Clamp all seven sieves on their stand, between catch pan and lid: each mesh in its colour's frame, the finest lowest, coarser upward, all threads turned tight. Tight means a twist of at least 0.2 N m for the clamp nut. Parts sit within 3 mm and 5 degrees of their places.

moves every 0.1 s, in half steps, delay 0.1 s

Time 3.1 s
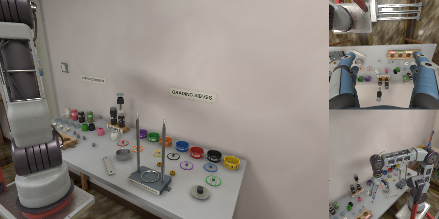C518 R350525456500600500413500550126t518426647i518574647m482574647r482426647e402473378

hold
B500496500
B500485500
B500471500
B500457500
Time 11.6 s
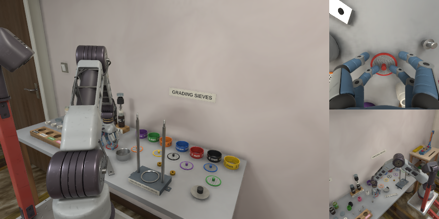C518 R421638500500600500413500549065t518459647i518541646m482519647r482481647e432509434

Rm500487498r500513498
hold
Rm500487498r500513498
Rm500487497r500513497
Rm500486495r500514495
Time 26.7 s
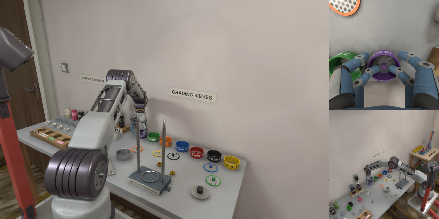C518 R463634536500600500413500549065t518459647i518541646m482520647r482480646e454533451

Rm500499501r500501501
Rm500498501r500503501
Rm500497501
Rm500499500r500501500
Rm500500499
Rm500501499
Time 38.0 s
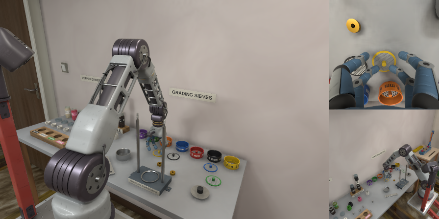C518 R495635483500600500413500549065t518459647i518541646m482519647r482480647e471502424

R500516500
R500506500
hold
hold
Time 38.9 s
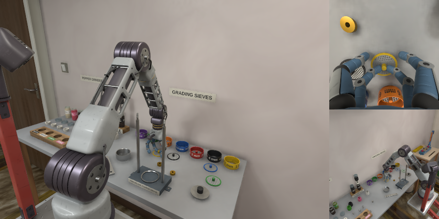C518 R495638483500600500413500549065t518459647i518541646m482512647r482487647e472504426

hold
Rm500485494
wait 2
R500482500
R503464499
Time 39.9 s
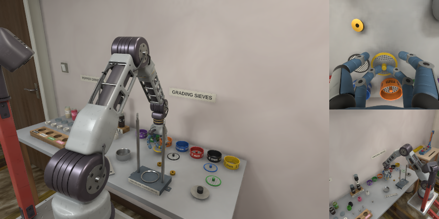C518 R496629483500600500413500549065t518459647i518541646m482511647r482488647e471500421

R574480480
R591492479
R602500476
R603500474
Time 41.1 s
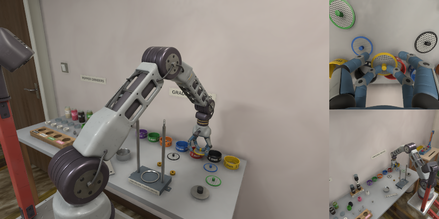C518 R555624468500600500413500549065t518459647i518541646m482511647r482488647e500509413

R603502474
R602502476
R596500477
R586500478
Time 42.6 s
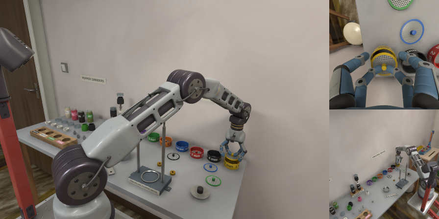C518 R592624458500600500413500549065t518459647i518541646m482511647r482488647e520527409

R501526498
R501522498
R501522498
R501524498
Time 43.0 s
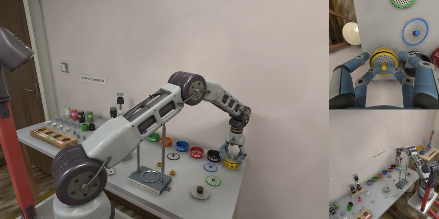C518 R593629458500600500413500549065t518459647i518541646m482511647r482488647e521529409

R500524500
R498522499
hold
R500504500
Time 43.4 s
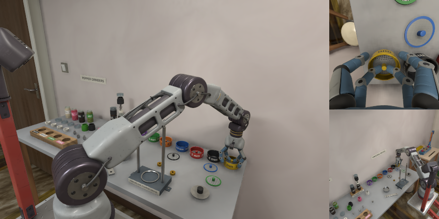C518 R592634457500600500413500549065t518459647i518541646m482511647r482488647e522531410

hold
hold
Rm500511500r500489500
Rm500509499r500491499
Rm500508498r500492498
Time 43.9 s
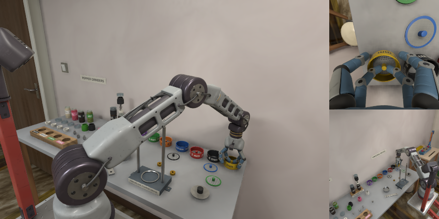C518 R592634457500600500413500549065t518459647i518541646m482512647r482487647e522531410

Rm500506500r500495500
Rm500503501r500498501
Rm500501502r500500502
Rm500499503r500502503
Rm500496502r500503502
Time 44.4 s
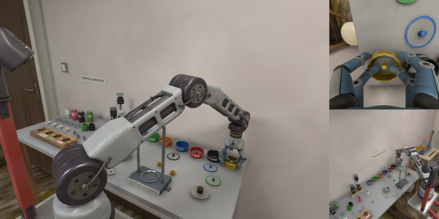C518 R593634457500600500413500549065t518459647i518541646m482520646r482480647e522531410

Rm500496502r500504501
Rm500496500r500503499
Rm500498499r500500499
Rm500502498r500498498
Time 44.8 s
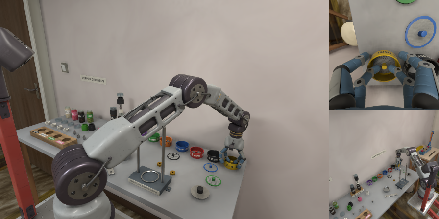C518 R592634457500600500413500549065t518459647i518541646m482516649r482483648e522531410

R500496500
R500484500m500504499r500498499
R500470500
R496466500
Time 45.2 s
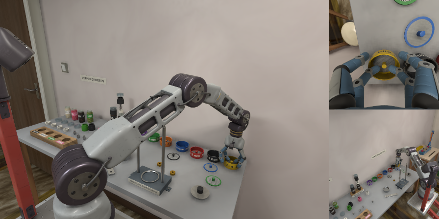C518 R592632457500600500413500549065t518459647i518541646m482518647r482481647e522530409

R488472497
R469482494
R447490488
R424500484
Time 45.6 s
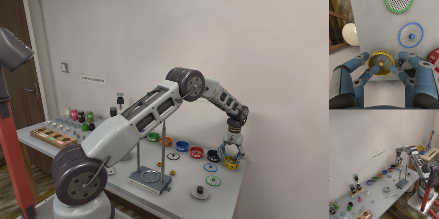C518 R588627456500600500413500549065t518459647i518541646m482519647r482481647e519525408

R409506482
R409512482
R420516482
R445520487
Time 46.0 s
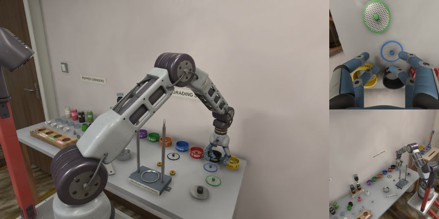C518 R570629453500600500413500549065t518459647i518541646m482519647r482481647e510512406

R469518494
R487512499
R496504500
hold
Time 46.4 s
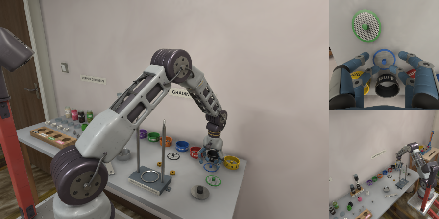C518 R564632452500600500413500549065t518459647i518541646m482519647r482481647e507509406

hold
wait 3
R498514499
R498526499
R498532499
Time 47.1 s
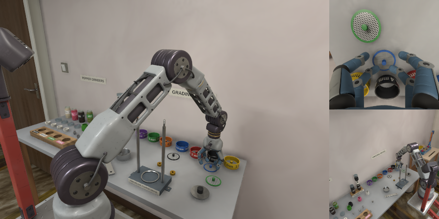C518 R563634451500600500413500549065t518459647i518541646m482519647r482481647e507510406

R500526500
R500516500
hold
hold
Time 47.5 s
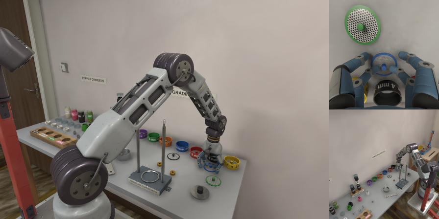C518 R563638451500600500413500549065t518459647i518541646m482519647r482481647e509512408

hold
Rm500488498r500512498
hold
Rm500488498r500512498
Rm500488497r500512497
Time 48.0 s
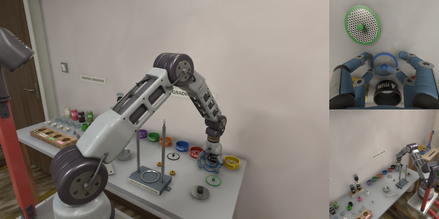C518 R563638451500600500413500549065t518459647i518541646m482512646r482488646e509512408

Rm500487497r500513497
Rm500487496r500513496
hold
Rm500487495r500513495
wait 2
R500484500
R499466502
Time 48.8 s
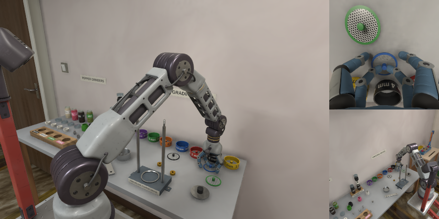C518 R563638451500600500413500549065t518459647i518541646m482512647r482488647e509512408

R495450509
R488446516
R479454529500502500500
R468466544
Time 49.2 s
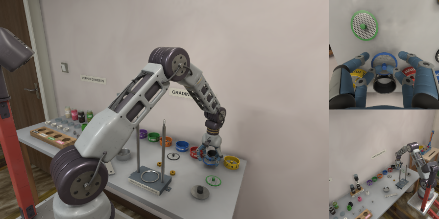C518 R562627454500600500413500549065t518459647i518541646m482512647r482488647e505508406

R452482563500504500500
R442490577500504500500
R437498586500504500500
R436500588500504500500
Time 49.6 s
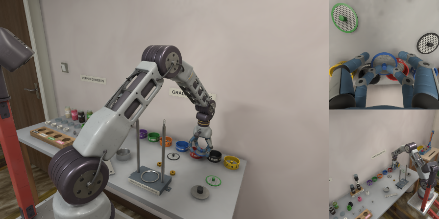C518 R551624468500600500414500551065t518459647i518541646m482512647r482488647e499507411

R436502588502506501500
R437502586
R440500581500504500500
R444500574500504500500
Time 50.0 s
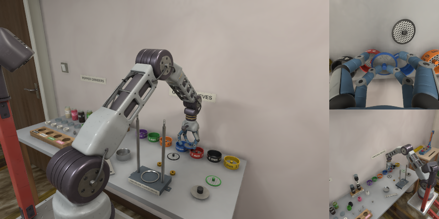C518 R538624486500600500416500554065t518459647i518541646m482512647r482488647e492510421

R458500557
R472500537502502501500
R487500518
hold
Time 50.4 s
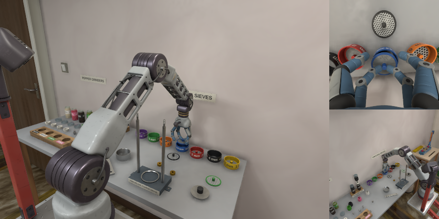C518 R530624497500600500417500556065t518459647i518541646m482512647r482488647e488513427

hold
hold
R500500500
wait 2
R500510500
R502520501
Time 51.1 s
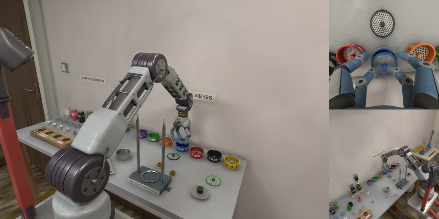C518 R530624497500600501417500556065t518459647i518541646m482512647r482488647e488514428

R502526501
R500524500
R500524500
R500522500
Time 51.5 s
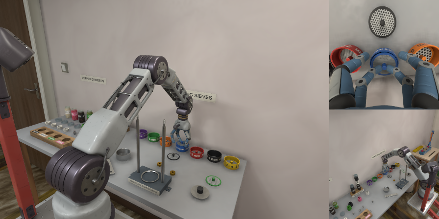C518 R530629497500600500417500556065t518459647i518541646m482512647r482488647e488516429

R500522500
R500522500
R500514500
hold
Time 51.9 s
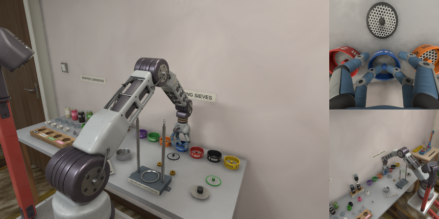C518 R530634497500600500417500556065t518459647i518541646m482512647r482488647e489518430

hold
hold
Rm500507500r500493500
Rm500510499r500490499
hold
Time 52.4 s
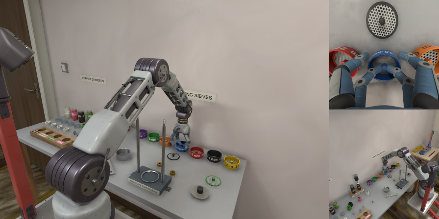C518 R530634497500600501417500556065t518459647i518541646m482514647r482486647e489518431

Rm500507500r500493500
Rm500501500r500499500
Rm500499500
Rm500498500r500502500
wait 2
R500486500
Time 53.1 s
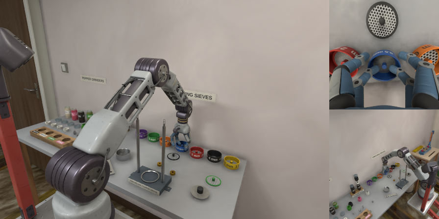C518 R530634497500600501417500556065t518459647i518541646m482519647r482481647e489518431

R500474500
R498468496
R495472493
R487478479500498500500
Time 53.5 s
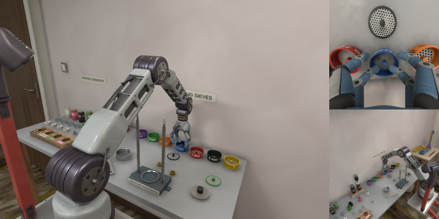C518 R530629497500600501417500556065t518459647i518541646m482519647r482481647e489516429

R475490463499496502500
R463498444500492500500
R455506430498492499500
R453512429498492499500
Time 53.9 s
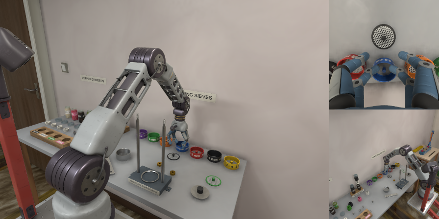C518 R524627488500600501415500552065t518459647i518541646m482519647r482481647e486509424

R462518439499492502500
R472518456
R484518475500498500500
R493512489
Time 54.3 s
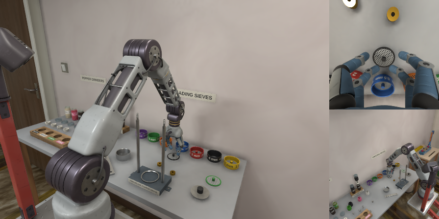C518 R516631476500600500413500549065t518459647i518541646m482519647r482481647e482502419

hold
hold
hold
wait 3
R502514501
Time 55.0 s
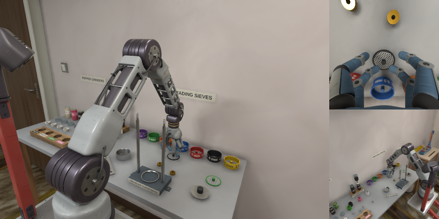C518 R516632475500600500413500549065t518459647i518541646m482519647r482481647e482502419

R502528501
R500532500
R500526500
R500516500
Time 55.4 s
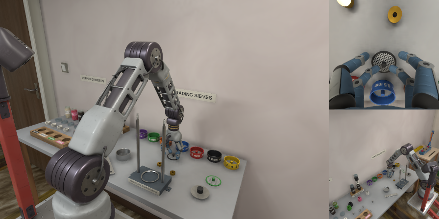C518 R516636476500600500413500549065t518459647i518541646m482519647r482481647e483504421

hold
hold
hold
Rm500490500r500510500
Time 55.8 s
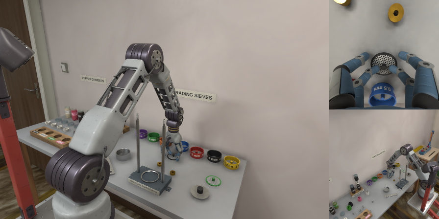C518 R516638476500600500413500549065t518459647i518541646m482519647r482481647e484505422

Rm500488498r500512498
Rm500487497r500513497
Rm500488497r500511497
Rm500485495r500514495
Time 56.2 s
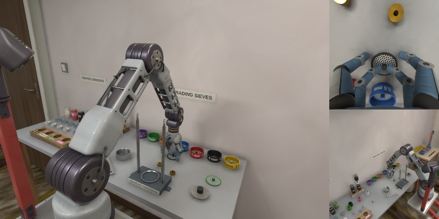C518 R516638476500600500413500549065t518459647i518541646m482512646r482488646e484505422

Rm500486495
Rr500514495
hold
hold
R500484500
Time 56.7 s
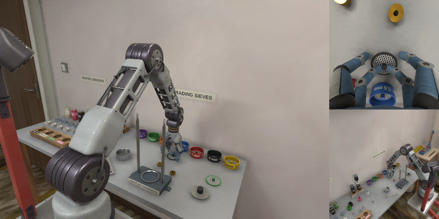C518 R516638476500600500413500549065t518459647i518541646m482511647r482488647e484505422

R502464501
R509450501
R521446500
R539454497
